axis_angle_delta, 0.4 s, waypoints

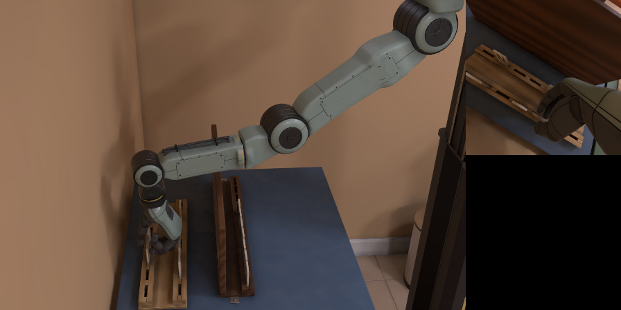R 758 80 79, 53 -11 -84, -85 1 -53, 18, tips 20 38 149, 30 75 150, 8 74 150, -14 48 79. Camera 616 1314 1060, -6 -86 -50, -100 6 0

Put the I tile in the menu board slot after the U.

position: -0.4 0.0 -1.4; rotation: 0.67 -0.64 0.38 0.1; gripper: 0.6; thumb: 0.0 0.4 0.0; index: 0.0 -0.7 0.0; middle: 0.0 -0.7 0.0; ring: 0.0 0.1 -0.1
